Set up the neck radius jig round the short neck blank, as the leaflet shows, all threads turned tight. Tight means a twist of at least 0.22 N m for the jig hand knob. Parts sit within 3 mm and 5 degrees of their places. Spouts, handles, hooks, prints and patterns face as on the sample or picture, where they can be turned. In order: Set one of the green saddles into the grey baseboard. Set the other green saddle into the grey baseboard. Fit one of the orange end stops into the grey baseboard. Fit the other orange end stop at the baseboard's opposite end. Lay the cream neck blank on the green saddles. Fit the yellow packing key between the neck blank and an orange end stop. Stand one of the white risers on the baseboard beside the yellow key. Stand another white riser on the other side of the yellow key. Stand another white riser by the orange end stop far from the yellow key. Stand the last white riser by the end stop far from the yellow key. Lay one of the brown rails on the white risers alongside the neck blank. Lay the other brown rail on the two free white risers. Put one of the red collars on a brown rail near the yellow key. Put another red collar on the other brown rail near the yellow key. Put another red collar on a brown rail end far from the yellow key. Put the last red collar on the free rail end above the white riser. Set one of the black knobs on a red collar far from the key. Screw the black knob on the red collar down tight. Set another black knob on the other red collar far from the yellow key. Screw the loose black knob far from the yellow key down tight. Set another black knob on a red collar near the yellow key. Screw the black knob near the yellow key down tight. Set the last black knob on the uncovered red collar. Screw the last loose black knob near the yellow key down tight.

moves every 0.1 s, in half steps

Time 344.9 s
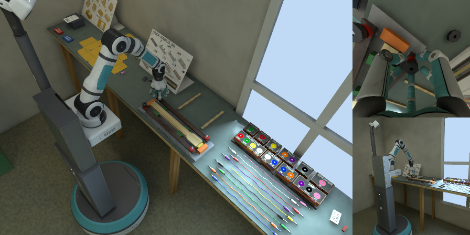C550 R483834572500600500585500553044t500471647i529490647m518525647r483524646l471490646e435695524

R500498498500396500500
R500498498500396500500
R500498498500396500500
R499498496500396500500
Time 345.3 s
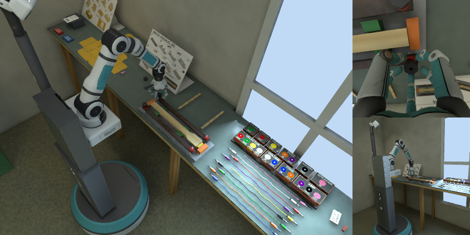C550 R483834572500600500521500598044t500471647i529490647m518525647r483524646l471490646e435695524

R499498496500396500500
R500498498500396500500
R500498498500396500500
R500498498500396500500
